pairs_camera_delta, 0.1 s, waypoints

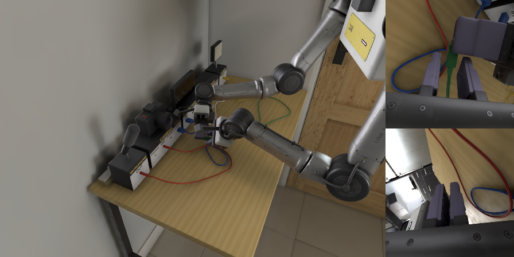R 27 26 978, -10 92 -38, 8 39 92, 6. L 70 38 970, -43 31 85, 10 -92 38, 26. Base. Camera 1493, -2 -78 -62

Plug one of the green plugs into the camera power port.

R: position x=+0 y=+0 z=+0 rotation rx=+0.4 ry=-0.4 rz=-0.1 grip=-6 | L: position x=+0 y=-1 z=+0 rotation rx=-0.7 ry=+0.0 rz=+0.6 grip=-26 | base forward=+0 left=+0 turn_left=+0.0
